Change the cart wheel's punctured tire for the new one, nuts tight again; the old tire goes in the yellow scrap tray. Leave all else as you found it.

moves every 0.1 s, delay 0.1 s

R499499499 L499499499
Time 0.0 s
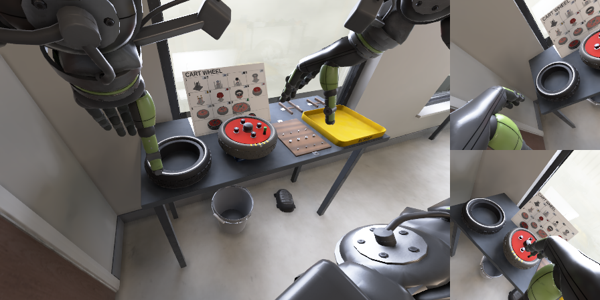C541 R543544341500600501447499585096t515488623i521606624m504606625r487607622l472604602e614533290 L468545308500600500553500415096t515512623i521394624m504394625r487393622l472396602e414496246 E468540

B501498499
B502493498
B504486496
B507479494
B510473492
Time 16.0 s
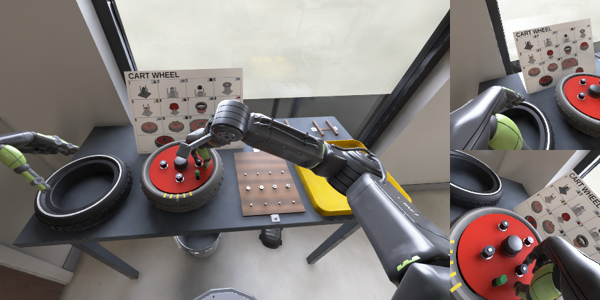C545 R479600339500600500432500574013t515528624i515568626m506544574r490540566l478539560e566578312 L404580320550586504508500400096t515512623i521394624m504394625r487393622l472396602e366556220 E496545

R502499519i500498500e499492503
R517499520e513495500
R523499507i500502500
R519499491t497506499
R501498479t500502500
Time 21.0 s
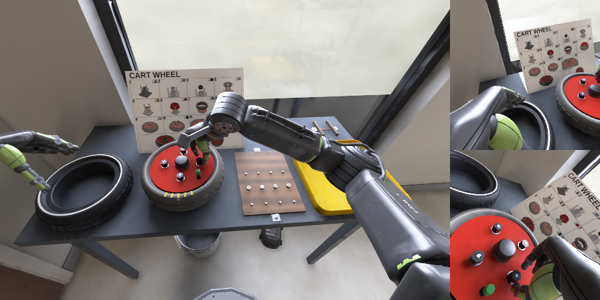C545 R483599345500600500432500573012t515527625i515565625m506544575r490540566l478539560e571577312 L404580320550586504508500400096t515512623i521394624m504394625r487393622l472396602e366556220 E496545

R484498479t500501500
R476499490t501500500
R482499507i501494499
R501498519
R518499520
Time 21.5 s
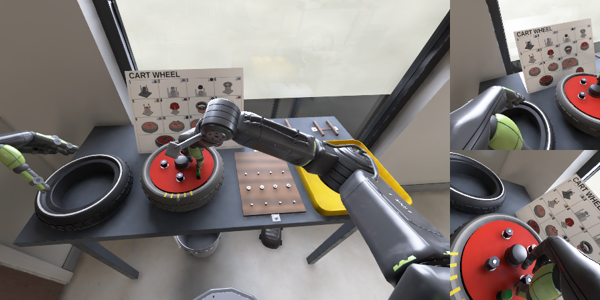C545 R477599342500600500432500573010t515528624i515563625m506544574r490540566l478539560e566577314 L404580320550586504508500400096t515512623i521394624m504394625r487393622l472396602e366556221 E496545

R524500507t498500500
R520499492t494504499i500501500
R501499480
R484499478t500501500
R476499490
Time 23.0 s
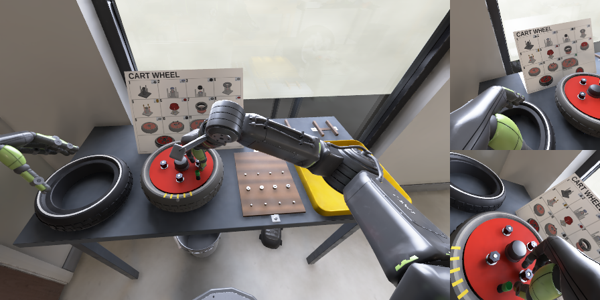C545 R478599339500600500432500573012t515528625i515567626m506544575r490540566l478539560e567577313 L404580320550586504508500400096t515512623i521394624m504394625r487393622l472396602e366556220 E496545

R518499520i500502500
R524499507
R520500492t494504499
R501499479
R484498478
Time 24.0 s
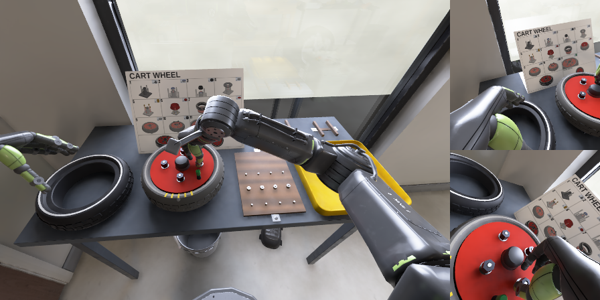C545 R478599343500600499432500573012t517527625i516565625m506544575r490540566l478539560e566577314 L404580320550586504508500400096t515512623i521394624m504394625r487393622l472396602e366556221 E496545

R520499491t496505499
R501499479
R483499479t500501500e486498504
R476499490
R483499507i501494499
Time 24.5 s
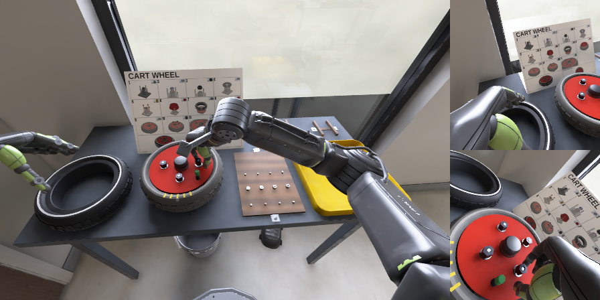C545 R479599339500600500432500573013t515528625i515568626m506544575r490540566l478539560e566577313 L404580320550586504508500400096t515512623i521394624m504394625r487393622l472396602e366556220 E496545

R502498520
R518499520
R524499507t498500499i500502500
R520500492t495505498
R501500479t498502499
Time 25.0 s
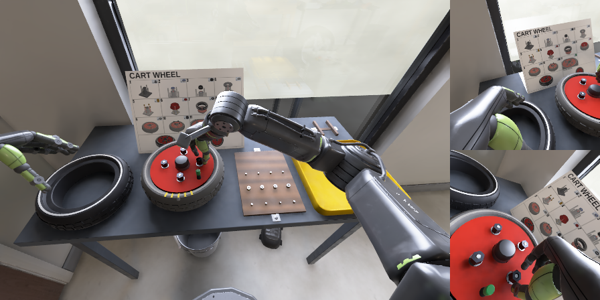C545 R483598345500600500432500573012t516527625i516565625m506544575r490540566l478539560e571577312 L404580320550586504508500400096t515512623i521394624m504394625r487393622l472396602e366556220 E496545

R484498478t499500500
R476498490i500497500
R483499508i501493499
R501499519t501500500i500498500
R517499520
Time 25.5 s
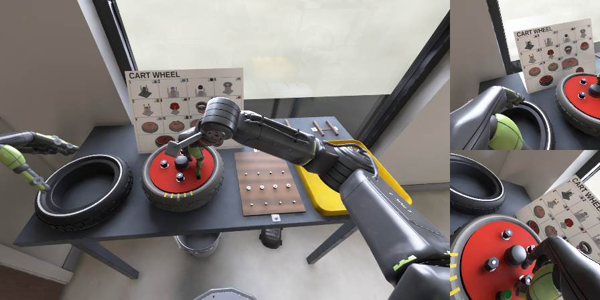C545 R477598342500600500432500573011t515528624i515564625m506544575r490540566l478539560e566576314 L404580320550586504508500400096t515512623i521394624m504394625r487393622l472396602e366556221 E496545

R516499506t498501500
R506499491t494505499
R499499488
Rt500501500
R500499498
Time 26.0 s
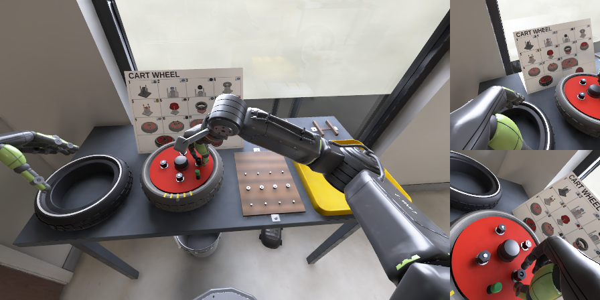C545 R480598343500600500432500573012t514528624i515565625m506544575r490540566l478539560e568577313 L404580320550586504508500400096t515512623i521394624m504394625r487393622l472396602e366556220 E496545

hold
R503499500
R511500501
R515501499
R502501490
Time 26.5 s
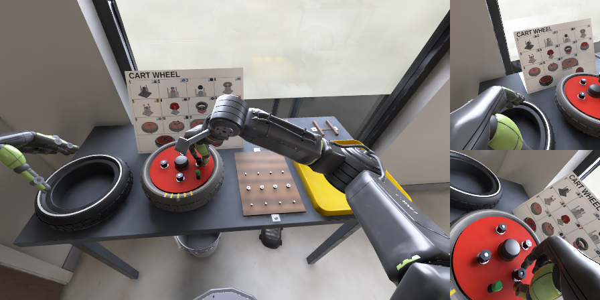C545 R483599343500600500432500573012t515528624i515567626m506544575r490540566l478539560e571577312 L404580320550586504508500400096t515512623i521394624m504394625r487393622l472396602e366556220 E496545

R486500483
R478500491
R482499507i501493499
R500498519i500498500e499494502
R518499520e514495499
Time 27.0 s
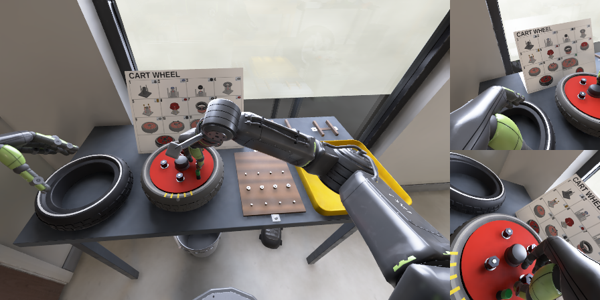C545 R477599342500600500432500573010t515528624i515563625m506544575r490540566l478539560e566576314 L404580320550586504508500400096t515512623i521394624m504394625r487393622l472396602e366556220 E496545

R525499507
R520500492t495505499i500501500
R501499480
R484498478t500501500
R476499490
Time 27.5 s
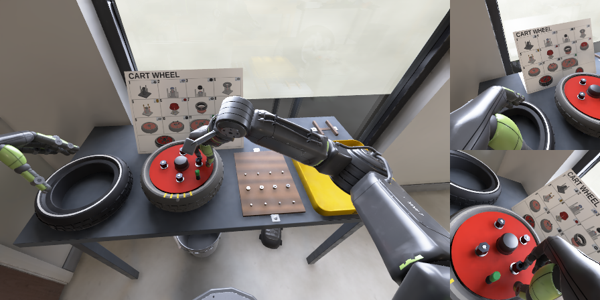C545 R483599342500600500433500574013t515528624i515568626m506544575r490540566l478539560e571577312 L404580320550587504508500400096t515512623i521394624m504394625r487393622l472396602e365556220 E496545

R482499507i501494499
R502498520
R518499520
R524499507
R520499492t494505499i500501500
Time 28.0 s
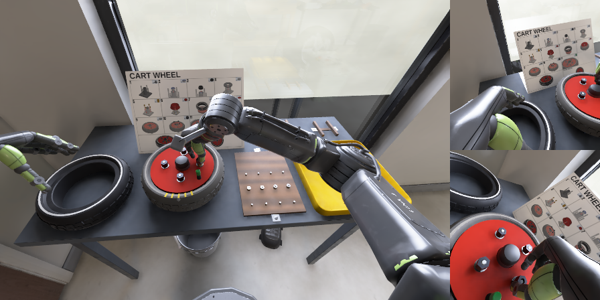C545 R481599346500600500432500573014t518525625i515565625m506544575r490540566l478539560e570577313 L404580320550586504508500400096t515512623i521394624m504394625r487393622l472396602e366556221 E496545

R501499480t498502499
R484499479
R477499490
R483499507i501494499
R501499519i500498500
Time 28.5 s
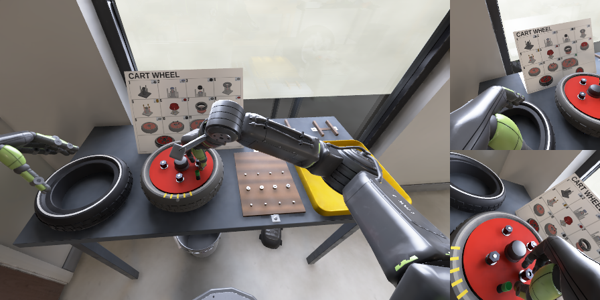C545 R478599340500600500432500573011t515528624i515566625m506544575r490540566l478539560e565577313 L404580320550586504508500400096t515512623i521394624m504394625r487393622l472396602e366556220 E496545

R518499520
R525499507t498501500
R520499492t495505500e518499497
R501499480t499502500
R484499479
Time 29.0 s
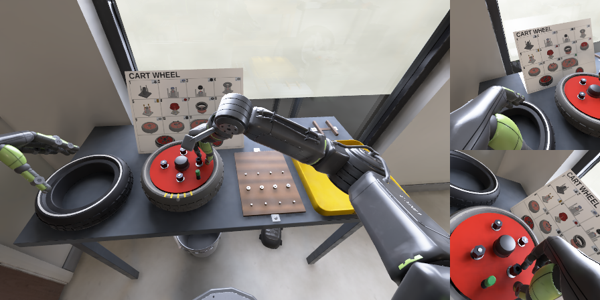C545 R484599343500600500432500574011t515528625i515565626m506544575r490540566l478539560e571577312 L404580320550587504508500400096t515512623i521394624m504394625r487393622l472396602e365556220 E496545

R477499491i500498499
R483499508t500499500i500495499
R501498519i500499500
R517499520
R515499506
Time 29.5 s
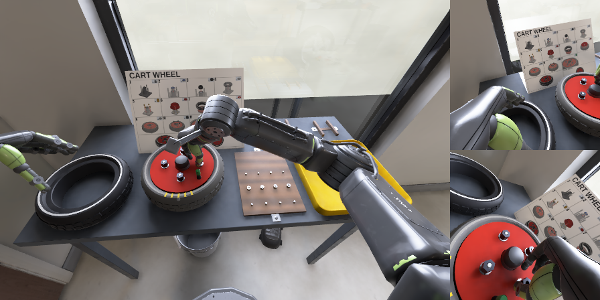C545 R478599344500600499432501573013t516526625i515565625m506544575r490540566l478539560e566576314 L404580320550586504508500400096t515512623i521394624m504394625r487393622l472396602e366556221 E496545

R504499490t498506499
R499499487t500502500
hold
hold
hold
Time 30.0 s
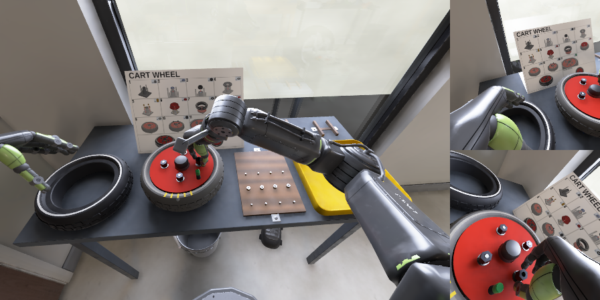C545 R480599343500600500432500573011t515528625i515566626m506544575r490540566l478539560e568576313 L404580320550586504508500400096t515512623i521394624m504394625r487393622l472396602e366556220 E496545

R501499500500507500500
R500499500500514500500
R500499499501516500500
R501499499501514500500
R501499499500509500500
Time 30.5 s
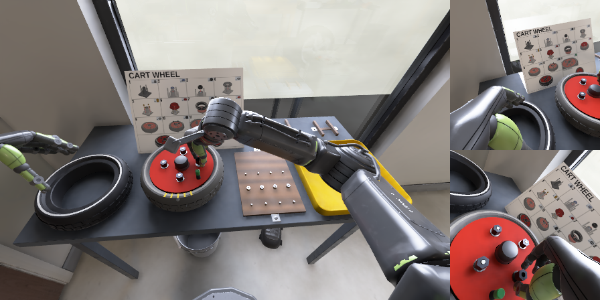C545 R480599343500600500445500584011t515528625i515566626m506544575r490540566l478539560e566577313 L404580320550586504508500400096t515512623i521394624m504394625r487393622l472396602e366556220 E496545

hold
hold
Rt500506500i500494500
hold
Rt500506500i500494500
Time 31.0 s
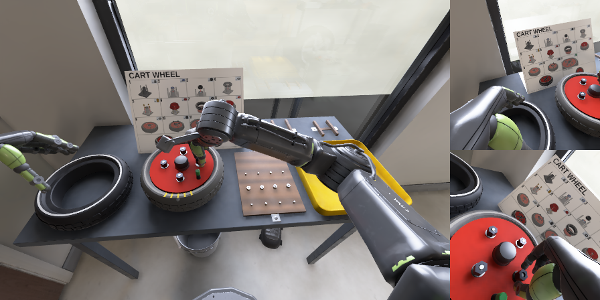C545 R480599343500600500452500588010t515529625i515565626m506544575r490540566l478539560e564577314 L404580320550586504508500400096t515512623i521394624m504394625r487393622l472396602e366556220 E496545

Rt500502499i500497499
Rt501509497i502491497m500500498r500500499l500500499
Rt502516494i503484494m500500497r500500497l501500497
Rt502521492i503480492m500500497
R501497499t502520493m500500497r500500497l501501497
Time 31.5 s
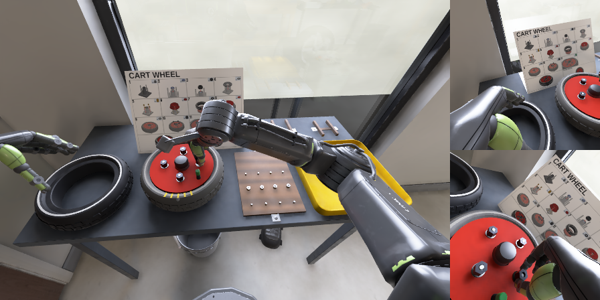C545 R480599343500600500452500588004t515533624i516560625m506544573r490540565l479539559e564577314 L404580320550586504508500400096t515512623i521394624m504394625r487393622l472396602e366556220 E496545

R501495499m500500497r500500497l501500498
R501493499m500500497l500500498
R502490499m500500497r500500497l500500498
R506484500500499500500
R512480501500498500500m500500497r500501497l500501498
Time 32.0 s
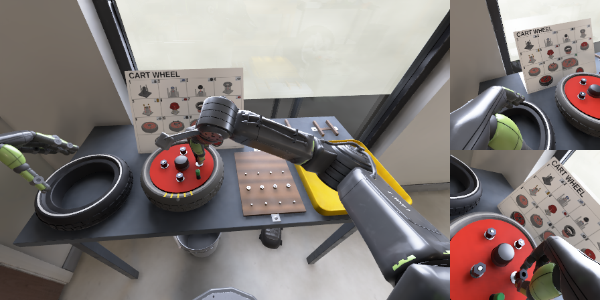C545 R481595343500600500452500587003t515534624i515560625m506544568r491540560l479540554e564574314 L404580320550586504508500400096t515512623i521394624m504394625r487393622l472396602e366556220 E496545

R527486504500495500500
R542496506500492500500m500500497l500501498e542499491
R550501507500491501500m500500497r499501499
R551503508500491501500
R549507508500491500500
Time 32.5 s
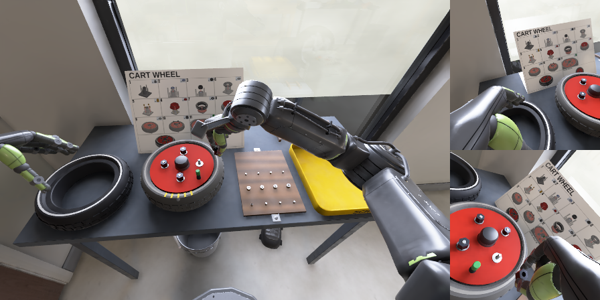C545 R497591345500600500443500582003t515534624i515560625m507544564r490541557l479541552e580574311 L404580320550586504508500400096t515512623i521394624m504394625r487393622l472396602e366556220 E496545

R544514507499492500500m500501499r500501499l500501499
R533528504499494500500
R521540502500496500500
R510541501
R504537500
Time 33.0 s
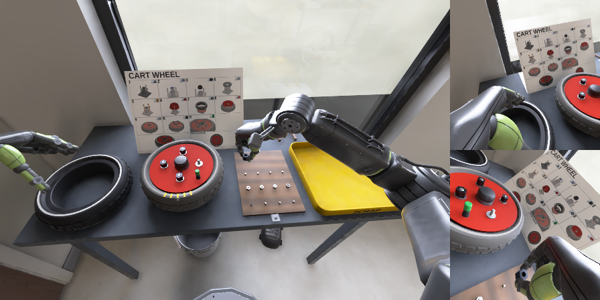C545 R517604349500600500432500574004t515534624i515560625m507545563r490542556l478542551e598579299 L404580320550586504508500400096t515512623i521394624m504394625r487393622l472396602e365556220 E496545

R501528499
R500519499
R500509499
R501502499
hold
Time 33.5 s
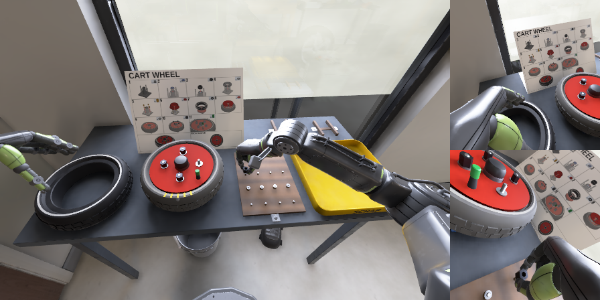C545 R518618349500600500432500574004t515534624i515560625m507545563r490542556l478542551e599586295 L404580320550586504508500400096t515512623i521394624m504394625r487393622l472396602e366556220 E496545

hold
R501505500
R502512500
R502512500
R502508500t502515495i503485495r500501500
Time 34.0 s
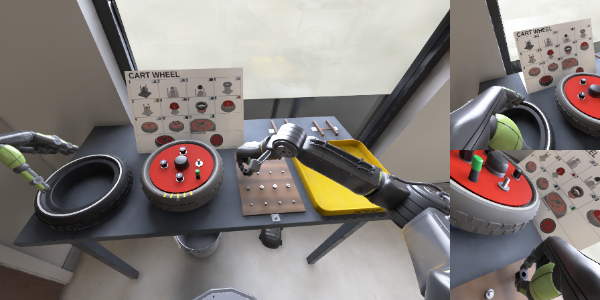C545 R518622349500600500432500574004t515534624i515560625m507545563r490542556l478542551e599587294 L404580320550586504508500400096t515512623i521394624m504394625r487393622l472396602e366556220 E496545

R501504499t501505499i501495499
Rt500499500i500501500r500499500
Rt500497500i499503500r500499500
Rt500496500i499504500
hold
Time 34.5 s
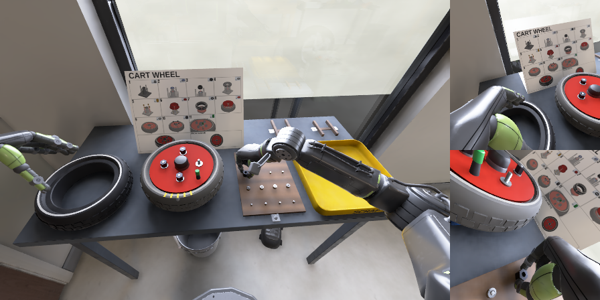C545 R518623349500600500432500574008t515531624i515563626m507545563r490542556l478542551e599588293 L404580320550586504508500400096t515512623i521394624m504394625r487393622l472396602e366556220 E496545

Rm500500502r500500502l500499501
Rt500499500m500499505r500500504l500498504
Rt500499500m500497506r500499503l501497504
Rm500500505r500499506l501499505
Ri500500499m500501504
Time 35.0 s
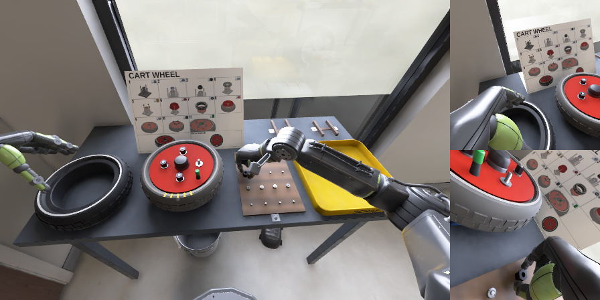C545 R518623349500600500432500574011t515528624i515565626m507543568r490541561l479539555e599588293 L404580320550586504508500400096t515512623i521394624m504394625r487393622l472396602e366556220 E496545

Rm500501504r500499504l500500503
Rm500500502r500500502
Rm499500502r500500502l500500502
Rm499500502
R501497500
R501487500m500500502
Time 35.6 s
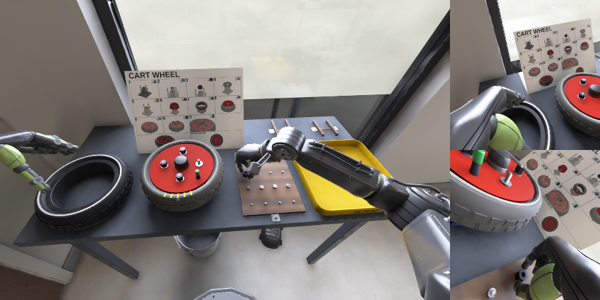C545 R518623349500600500432500574011t515528624i515566625m506544573r490540566l478539559e599587293 L404580320550586504508500400096t515512623i521394624m504394625r487393622l472396602e366556220 E496545

R501474499e501486507
R501460499
R499452499
R492450498500501500500
R483454497500502500500
